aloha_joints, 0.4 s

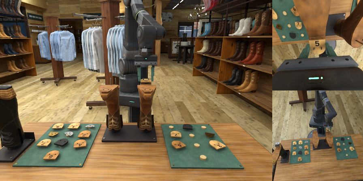R joints -42 18 100 1 63 26, 381 208 1004, -1 1 -100, 27 -96 -1, 54. Torso joints 436. Base. Camera 1266 435 1209, -92 -29 -28, -30 95 -1
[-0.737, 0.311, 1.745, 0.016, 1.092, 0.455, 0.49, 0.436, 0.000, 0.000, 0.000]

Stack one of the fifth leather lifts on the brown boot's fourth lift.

[-0.738, 0.326, 1.759, 0.016, 1.064, 0.456, 0.59, 0.436, 0.000, 0.000, 0.000]
